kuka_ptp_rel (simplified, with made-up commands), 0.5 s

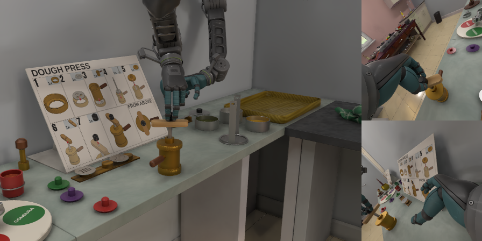R joints -40 49 -51 108 69 48 23, 150 -135 914, 43 80 -43, 88 -48 -1, 80, tips 15 -1 124, 23 94 125, 7 95 125, -10 40 66. L joints 68 21 -125 113 59 -102 -166, 270 152 929, 1 4 -100, -7 -100 -4, 15, tips 15 -32 124, 24 -62 125, 6 -62 125, -10 -43 55. Torso joints 555. Base. Camera 530 1165 1215, -27 -92 -28, -96 28 1

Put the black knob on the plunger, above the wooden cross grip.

R: PTP_REL {A1 -0.06, A2 -0.05, A3 -0.04, A4 -0.03, A5 -0.07, A6 0.06, A7 -0.01}
L: PTP_REL {A1 -0.12, A2 -0.03, A3 -0.08, A4 0.02, A5 -0.08, A6 0.02, A7 0.13}
L: GRIP(30.2)
L: SET_thumb({thumb_x -0.6, thumb_y 30.0, thumb_z 7.3})
L: SET_index({index_x 2.0, index_y -18.9, index_z 3.5})
L: SET_middle({middle_x 0.1, middle_y -16.8, middle_z 3.2})
L: SET_ring({ring_x 0.0, ring_y 1.0, ring_z 3.1})
